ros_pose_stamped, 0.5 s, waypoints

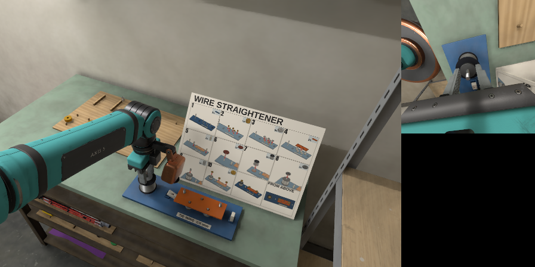R 517 -219 78, 0 0 -100, 93 -37 0, 35. Camera -41 -347 763, 74 -4 -67, 1 -100 7
pose: {position: {x: 0.5167, y: -0.2192, z: 0.0778}, orientation: {x: -0.828, y: -0.561, z: 0.002, w: 0.001}}
gripper: {position: 0.0349}

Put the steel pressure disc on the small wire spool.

pose: {position: {x: 0.5166, y: -0.2194, z: 0.0760}, orientation: {x: -0.828, y: -0.561, z: 0.002, w: 0.002}}
gripper: {position: 0.0499}
